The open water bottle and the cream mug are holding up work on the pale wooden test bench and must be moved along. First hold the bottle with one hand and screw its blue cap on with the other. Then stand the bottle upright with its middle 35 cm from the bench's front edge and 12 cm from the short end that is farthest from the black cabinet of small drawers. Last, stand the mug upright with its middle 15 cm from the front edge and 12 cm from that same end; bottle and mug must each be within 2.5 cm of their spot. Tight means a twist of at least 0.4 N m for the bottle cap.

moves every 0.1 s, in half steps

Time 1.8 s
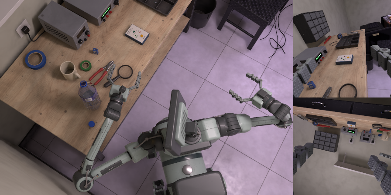C571 R614859387434529570427499432116e689918356 L478853404527508596596507473116e427881274

R500500500500500500460 L500500500500500500460
R508514509500500500460 L500506488495504503460
R521536522500500500460 L498514468490514510460
R533562542 L491528445483524516500
R540586559500500500460 L486546427474534522500
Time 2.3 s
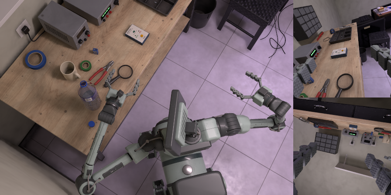C571 R619869394434529569428499431099e684930353 L477858395538520590591512460116e429886270

R536600570500502500460 L482556418471540526500
R523606577500502498469e420606459 L477562417469542527500
R500604580501492494500 L473564416467544527500
R469598582504476487500 L469566416465544527460
R440586579508462480500 L463566418465542529460
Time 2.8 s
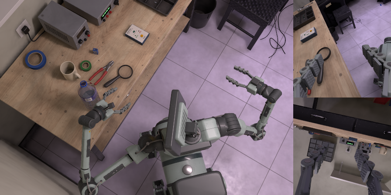C571 R618897416426531560438505422062e664956346 L470875371559555559563514423081e431893267

R412568571512454477500 L458564421467542529500
R397548565511450475500 L449562427467542527500
R397534565511448475500 L440556434467540527500e478490533
R405522566510452478500 L427550443472534524500e481492528
R421506563511458482500e526424609 L407546453481522516500e497490505
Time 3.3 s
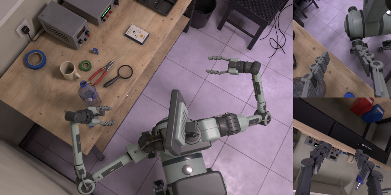C571 R591908434413544524484522404062e671945365 L453890353559578520529503404062e428891272

R442492556509466484500e507430605 L396538462488510511500e509474486
R465484548507476486500 L402526477e513456483
R482482534505486493500 L417514492e507450495
R493488516502494498500 L434508499e501462504
L455504501498500502500e498472509
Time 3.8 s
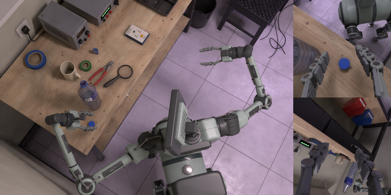C571 R583905443414550510504527404062e670933385 L431895349557580516526500404062e430882269

R502498502502502500500
L494502501
hold
hold
L498524500500500502486e511486485
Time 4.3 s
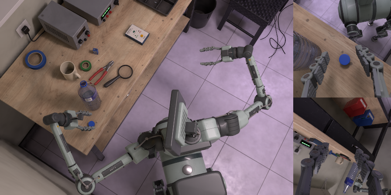C571 R584905443414550511503527404062e670932385 L429895349557581516526500404062e430880270

L494548499e520464480
L492550500e519462484
L494540499498498500500
L496528499
L496520499500500502500
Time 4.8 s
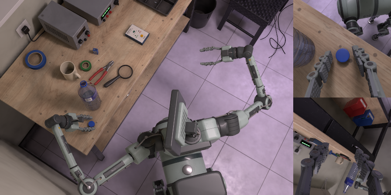C571 R584905443414550512503527404062e670932385 L428907349556581515527500404048e433874266

L498510500
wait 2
L500500500500500500460
L500500500500500500460
L500500500500500500460
hold
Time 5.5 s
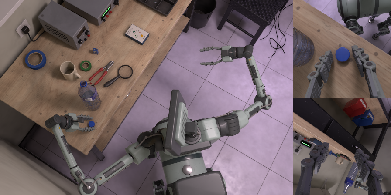C571 R584905443414550512503527404062e670932385 L428907349556582515527500404042e434874266

L500500500500500500460
L500500500500500500468
hold
hold
hold
hold
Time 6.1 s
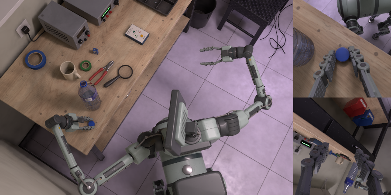C571 R584905443414550512503527404062e670932385 L428907349556582515527500404031e434874266

L504474501500500500510
L517446503500498500500e503480504
L551434510500488500500e520462488
L585436520500480500500e530464476
L604446532500474500500
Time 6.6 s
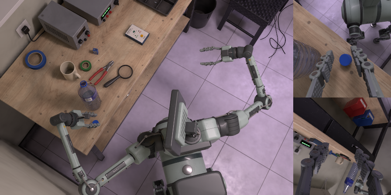C571 R584905443414550512503527404062e671932385 L438894351554582520534500406041e437868264

L608460542500472498491
L609474554502472498500
L607482566502472498500
L594494581502472498500e488466531
L580504594502472498500e480458551
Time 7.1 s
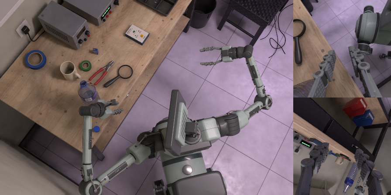C571 R584905443414550512503527404062e670932385 L465887365547583531556500417032e438860266

L563510604504474497500e473454569
L550512606504474497500e477448578
L542512606504474497500e490434582
L538512607504474497500e509422584
R500500500 L532512612504474497500e520418592
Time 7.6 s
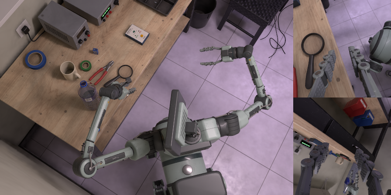C571 R584905443414550512503527404062e671932385 L480890393538583542574500433032e435841288

L532514618504472499500e531418604
L530516620504472499500e533430614
L529518623504472499500e524454622
L525518617504474497500e518476619
L521518604504476497500e515490605
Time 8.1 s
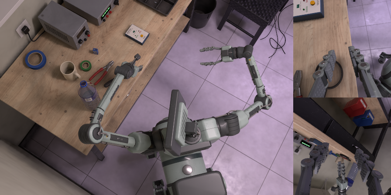C571 R584905443414550512503527404062e671932385 L490896429525583550590499456032e443825321

L514522583504482499500e509502586
L509536557504488499500e498514564
L504542532e488522543
L500538512e482524524
L498526502502498500500e482522512
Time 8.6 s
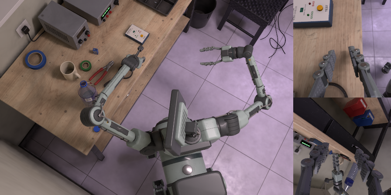C571 R584905443414550512503527404062e671932385 L493905442521582553594500465032e443828338

L498516500e485518505
L498508500502500500524e491510504
Le496504501
L500500500500500500500
hold
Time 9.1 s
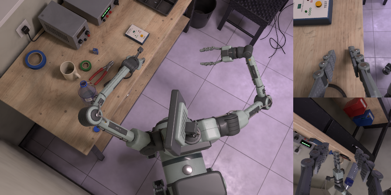C571 R584905443414550512503527404062e670932385 L493907442521581554594500465032e441831339

hold
hold
hold
hold
R485500499505496495500 L497488496e489510494
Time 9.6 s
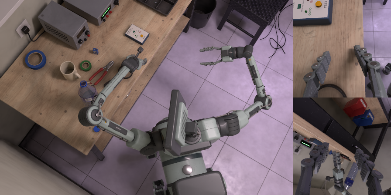C571 R584905443414550512503527404062e670932385 L493907442520582554594500465056e441831339

R459496498517488484500 L496464489e476520482
R430492498529478474500e456474576 L484448481502492502500e485508464
R404490499538468464500e423466607 L465442470507478505500e501484443
R390488500541460459500e400448620 L457446458509466506540e508478427
R379486498542454455500e381432618 L452454442514454507540e509480423
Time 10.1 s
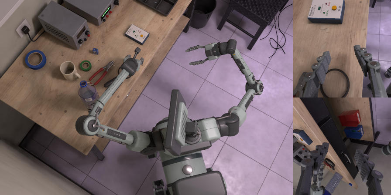C571 R562903443428569508536547419062e655923407 L486894435509579560598504480056e438830326

R375486496540448453500e384404603 L451464430516444511540e508488427
R375486498536444456500e392378583 L451466426516440511540e518482437
R376488500532442457500e388366563 L451466426516438511540e519486451
R376488500528438458500e376362541 L451466426516438511540e516488466
R376488500522436457500e361362520 L450468424516440511538e516488478
